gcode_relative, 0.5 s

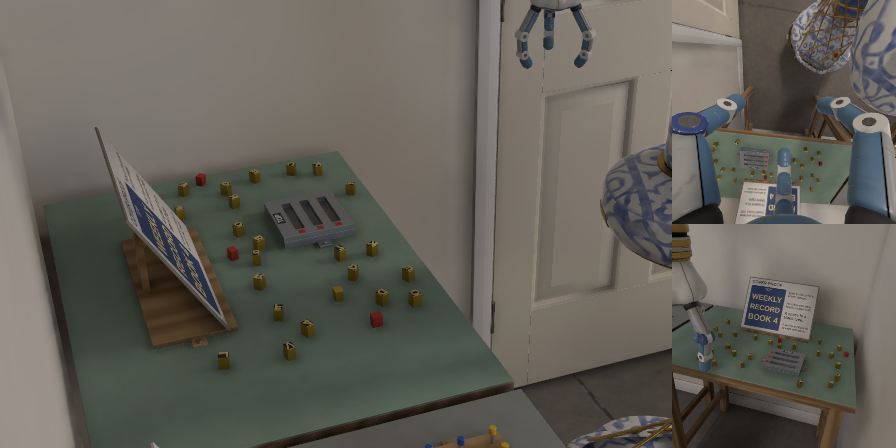R 296 -189 292, 0 0 -100, 1 100 0, 88, tips 0 -56 147, 43 25 147, -43 25 147. Base. Camera 525 1608 990, 8 -86 -50, -100 -6 -5

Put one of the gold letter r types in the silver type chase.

G91 G1 X79.7 Y14.2 Z-24.1 A4.3 B0.3 C-22.7 S47.6
M100 (thumb) 0.0 16.2 -1.0
M100 (index) -15.3 -9.4 -0.9
M100 (middle) 16.1 -8.4 -0.9
